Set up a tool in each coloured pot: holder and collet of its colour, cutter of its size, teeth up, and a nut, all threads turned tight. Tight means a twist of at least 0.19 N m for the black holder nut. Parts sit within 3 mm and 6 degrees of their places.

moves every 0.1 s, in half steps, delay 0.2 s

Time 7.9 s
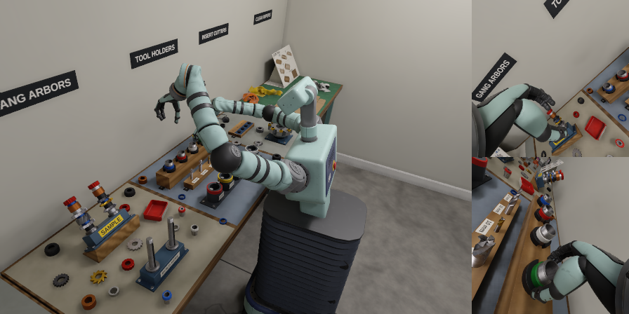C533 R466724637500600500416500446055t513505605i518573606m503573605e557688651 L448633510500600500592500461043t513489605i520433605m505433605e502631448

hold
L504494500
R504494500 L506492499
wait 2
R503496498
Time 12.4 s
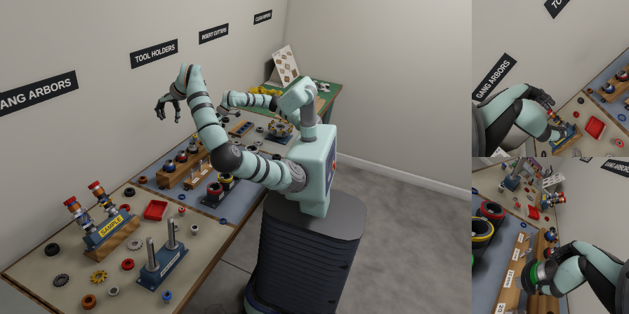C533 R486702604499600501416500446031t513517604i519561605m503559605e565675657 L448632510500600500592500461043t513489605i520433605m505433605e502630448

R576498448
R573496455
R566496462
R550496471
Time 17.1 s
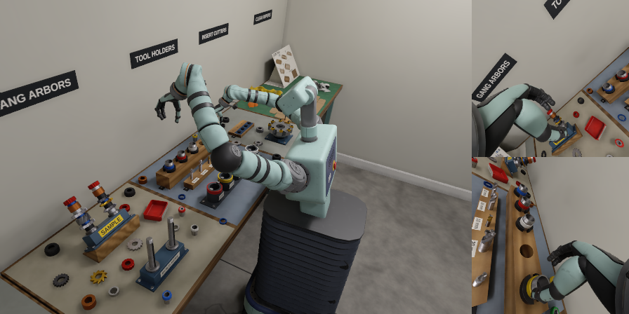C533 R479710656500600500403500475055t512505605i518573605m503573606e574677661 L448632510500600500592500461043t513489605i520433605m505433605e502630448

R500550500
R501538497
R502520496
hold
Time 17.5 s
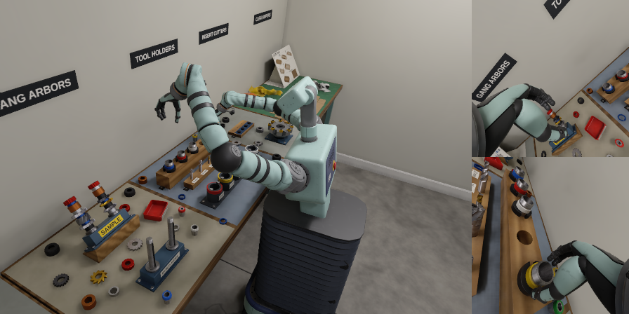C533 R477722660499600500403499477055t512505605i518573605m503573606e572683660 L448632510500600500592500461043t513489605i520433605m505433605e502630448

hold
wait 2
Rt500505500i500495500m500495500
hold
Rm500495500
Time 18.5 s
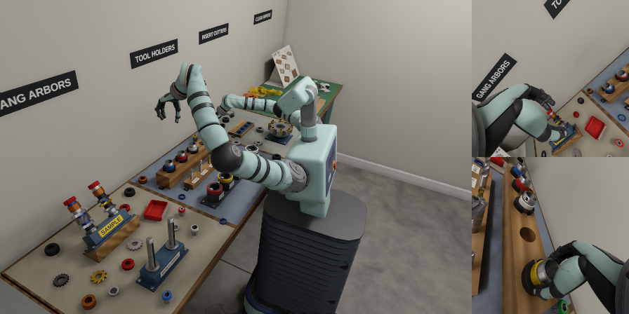C533 R477725660499600500403499477043t513511605i518567606m503566606e573685660 L448632510500600500592500461043t513489605i520433605m505433605e502630448

Rt500504500i500495500m500494500
Rt500499500i500499500m500499500
Rt501511498i500492498m500496498
Rt502523494i499485496m501493497
Rt503532490i499480494m501489496
Rt502530490
Rt501524494i499483496m500491498
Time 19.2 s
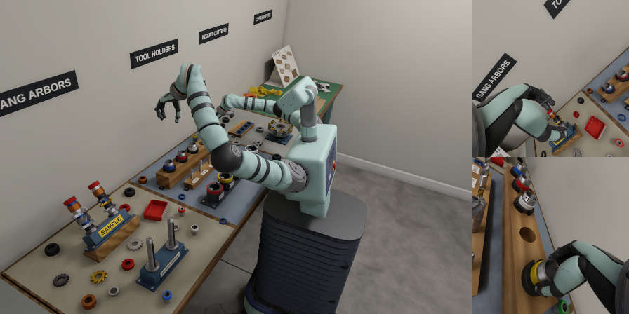C533 R477725660499600500403499477033t513516604i518562605m503561605e573685660 L448632510500600500592500461043t513489605i520433605m505433605e502630448

Rt501521495i499485497
hold
Ri499485496
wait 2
R503496501
hold
Rt501524493i499484495
Rt501527492i499482495m501491497
Rt502530490i499480494m501489496
R503492501t502531490i499479494
R503484501
R502470499
R503454498500502500500
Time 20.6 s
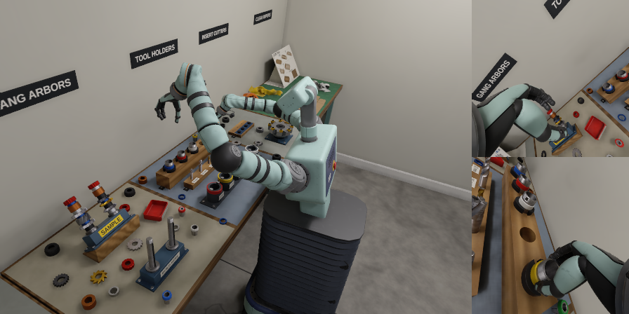C533 R477725660500600500403500477032t513516604i518561605m503560605e573685660 L448632510500600500592500461043t513489605i520433605m505433605e502630448

R504442495
R503432493
R502432496
R502438496
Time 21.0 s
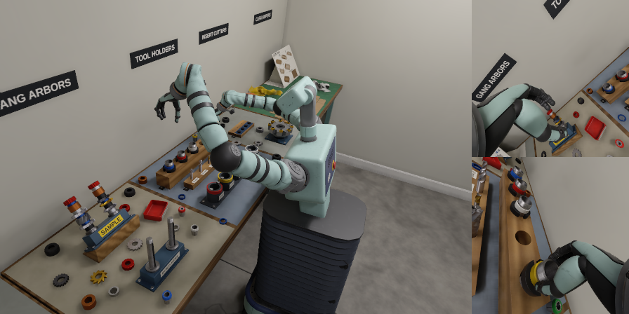C533 R477717660500600500402500478032t513516605i518561606m503560605e572680661 L448632510500600500592500460043t513489605i520433605m505433605e502630448

R502442496
R504442491
R509442476
R513444457
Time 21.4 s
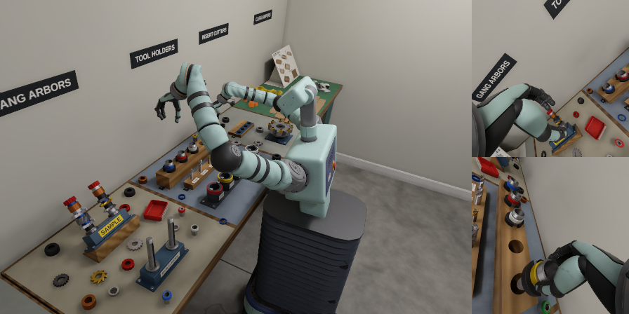C533 R477705660500600500402500478032t513516605i518561606m503560605e571675660 L448632510500600500592500461043t513489605i520433605m505433605e502630448

R516450438
R522460421e506478501
R523470408e507480500
R524480405e499486498
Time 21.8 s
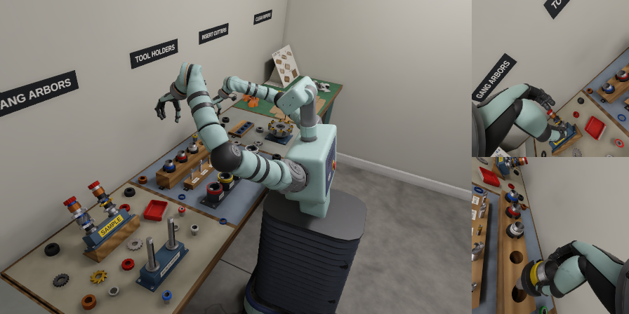C533 R480695650500600501402500478032t512516605i518561606m503560605e574669661 L448632510500600500592500461043t513489605i520433605m505433605e502630448

R524486405e493488497
R524492405e491492496
R524490405e484492493
R524488405e480488491
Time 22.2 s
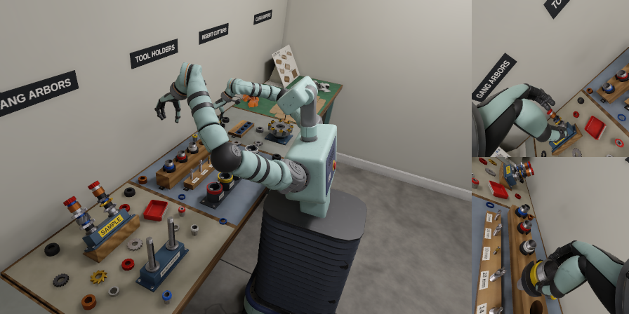C533 R485693629500600501402500478032t512516605i518561606m503560605e574667661 L448632510500600500592500461043t513489605i520433605m505433605e502631448

R526488404e474488488
R526488404e466486483
R524490405499498498500e462484481
R524490405
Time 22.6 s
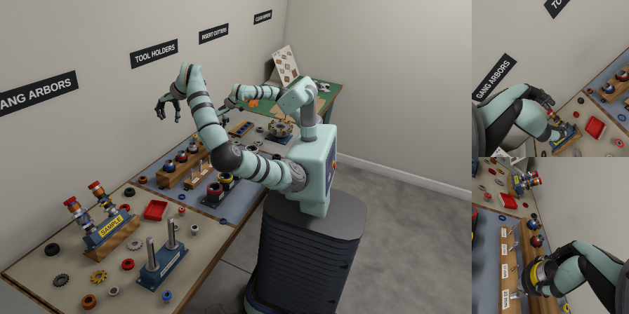C533 R490693608499600501402500478032t512516605i518561606m503560605e569663658 L448632510500600500592500461043t513489605i520433605m505433605e502630448

R525490407
R525490407
R525496407
R525504407
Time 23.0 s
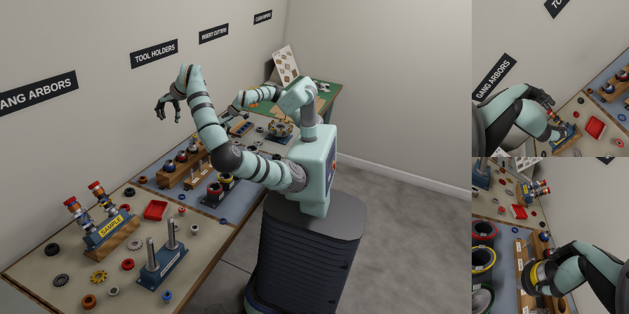C533 R494692590500600500403500477032t512516605i518561606m503560605e562660654 L448632510500600500592500461043t513489605i520433605m505433605e502630448

R524518417
R520530434
R513536457
R508534479
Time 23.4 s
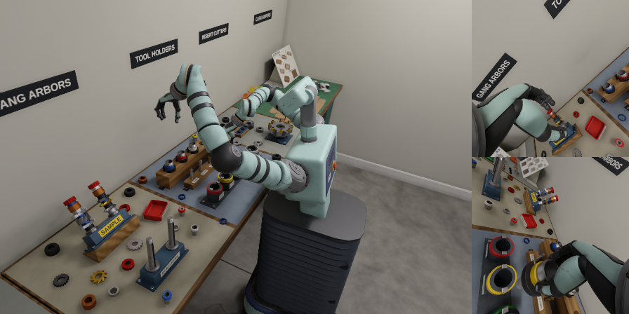C533 R499697569500600501403500477032t512516605i518561606m503560605e548657643 L448632509500600500592500461043t513489605i520433605m505433605e502630448

R506520491
R506504499
hold
hold
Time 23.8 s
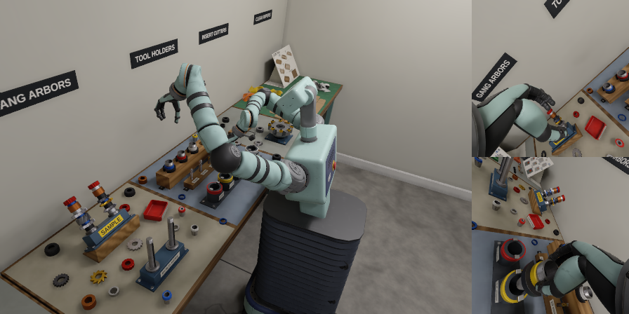C533 R500704564500600500403500477032t512516605i518561606m503560605e545661641 L448632510500600500592500461043t513489605i520433605m505433605e502630448

R503490501
hold
hold
hold
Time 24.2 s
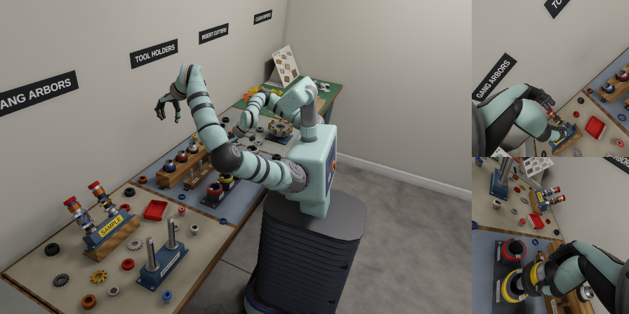C533 R500704564500600500403500477032t512516605i518561606m503560605e545661641 L448632510500600501592500461043t513489605i520433605m505433605e502630448

R501514502501502502500
R498538501501504502500
R500552500
R503554501
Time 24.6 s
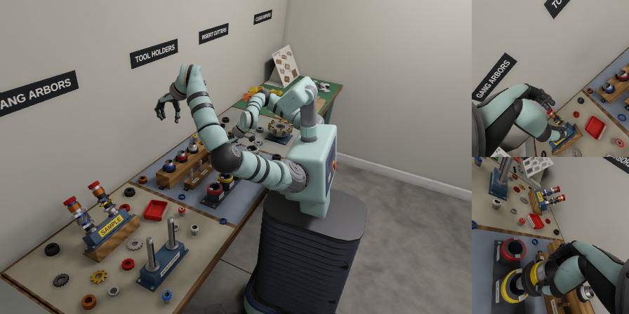C533 R500708564500600501402500478032t512516605i518561606m503560605e544664641 L448632510500600500592500461043t513489605i520433605m505433605e502630448

R504546502
R504534502
R504522500
R504514500
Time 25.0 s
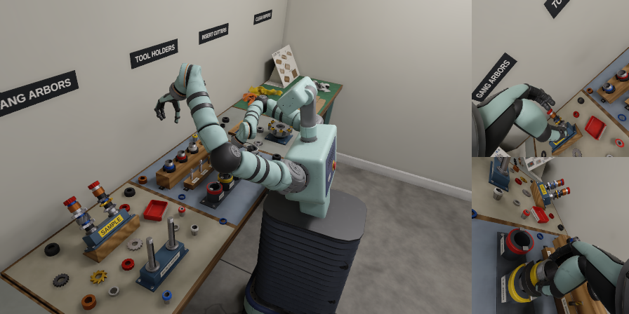C533 R499720564500600501402500479032t512516605i518561606m503560605e544673641 L448632510500600500592500461043t513489605i520433605m505433605e502630448

R503504501
R503496501
hold
hold
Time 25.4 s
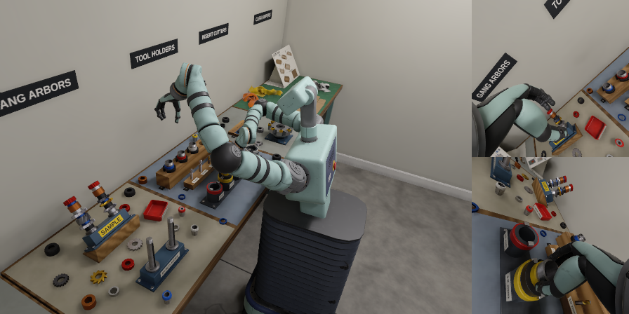C533 R500724564500600501402500479032t513516605i518561606m503560605e544675641 L448632509500600501592500461043t513489605i520433605m505433605e502630448

hold
Rt501517496i499489497m501494498 L513524494500506500500
R503486501t501500500i500499500m500499500 L522554486500512500500
R502472499t500499500i500501500m500501500 L529574478500518500500
R503456501t500499500i500502500m500502500 L531588474500522500500
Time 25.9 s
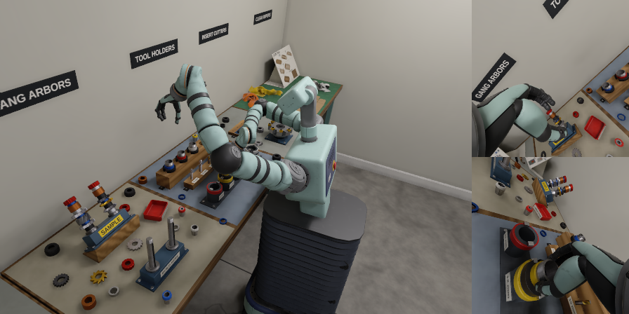C533 R500724564500600500402500479033t513515605i518561606m503560605e544675641 L450637509500600500591500458043t513489605i520433605m505433605e503634443

R501446509500502500500t499499500i500502500m500503500 L533594473502522499500
R496442524500504500500t499498500i500503500m500503500e515470512 L534594475502522499500
R488454552500508500500t500494500i500507500m500508500 L532596476499522498500
R478472579500510500500t500492500i500510500m500510500 L533594477499522498500
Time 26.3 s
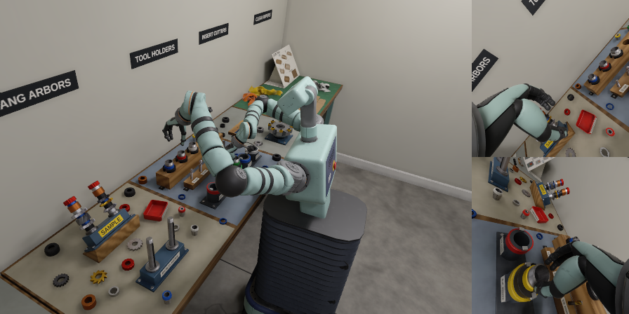C533 R499715565499600501402500480037t513513605i518563606m503562606e545668642 L456657503499600501583501444043t513489605i520433605m505433605e510644429

R474484596500510500500 L533592477499522498500
R472490599500510500500i499504500m501505500 L530588477500522500500
R472496599500510500500t500499500 L526570481502516499500
R470496601500510500500 L518546487501510497500
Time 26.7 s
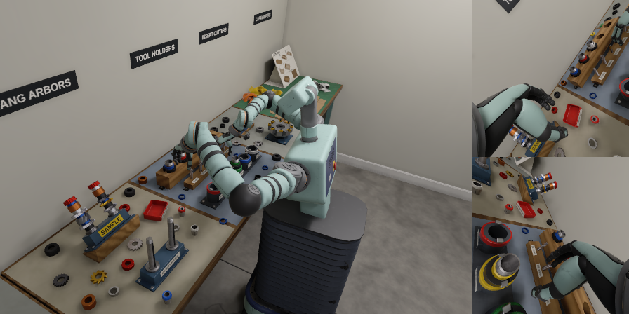C533 R494709583500600500401500487054t513506605i518573606m503572606e557667652 L462679497500600500572500431043t513489605i520433605m505433605e521649419

R470494601500510500500 L510520494500506500500
R472494599501512502500 L504504500
R473496601501512502500
R472494599501510502500
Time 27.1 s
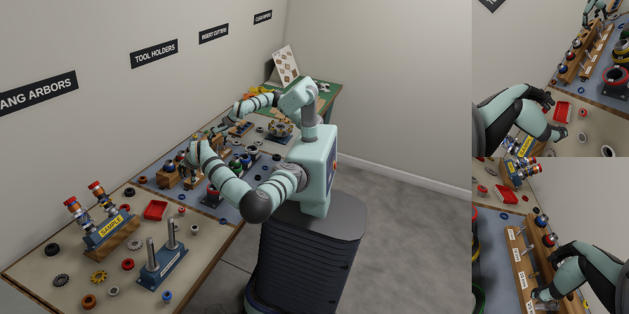C533 R487709605500600500400500495055t513505605i517573606m504573606e566668658 L465688495500600501567501426043t513489605i520433605m505433605e524650418

R472494599500510500500
R472494599502510499500
R471494598503510501500
R471494598501512502500
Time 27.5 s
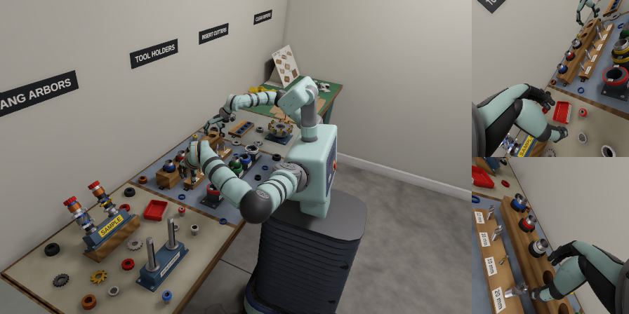C533 R480708628501600499400501503055t513505605i517573606m504573606e570669660 L465688495500600501567501426043t513489605i520433605m505433605e524650418

R471494598501512502500
R474494591501510502500
R480496571501508502500
R486496549501506502500
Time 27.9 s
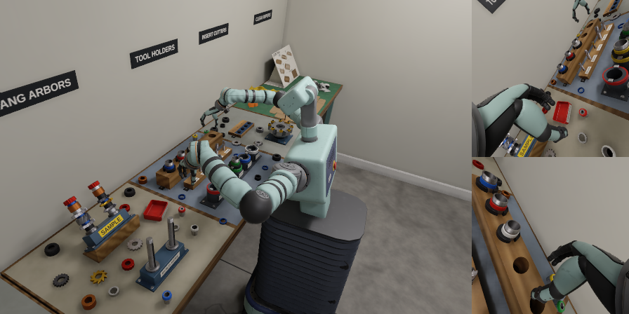C533 R473708650500600500401500511055t513505605i517573606m504573606e569671659 L465688495500600501567501426043t513489605i520433605m505433605e524650418

R494496525
R500496504
hold
hold
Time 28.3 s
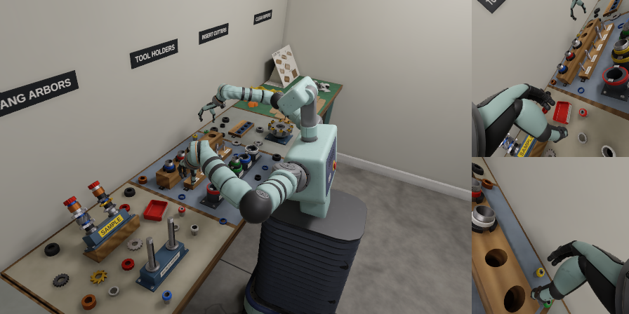C533 R470708659500600500401500514055t513505605i517573606m504573606e567672658 L465688495500600501567501426043t513489605i520433605m505433605e524650418

hold
B500503501
B499512505
B498525511
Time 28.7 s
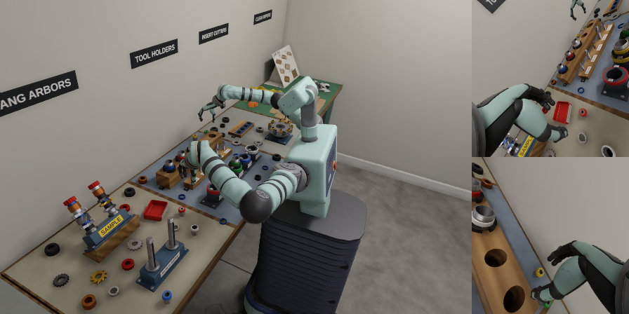C533 R470707659500600500401500514055t513505605i517573606m504573606e567672658 L465688495500600501567501426043t513489605i520433605m505433605e524650418

B497537517
L497502483502500499500 B496547522
B496555525
L501498494 B495560527
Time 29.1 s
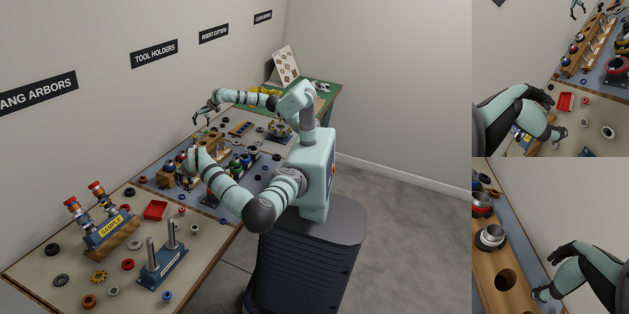C533 R459708638500600500400500509055t513505605i517573606m504573606e555672642 L462688474500600500571500429043t513489605i520433605m505433605e525650399

B495562527
B495561527
B495556526
B495549523
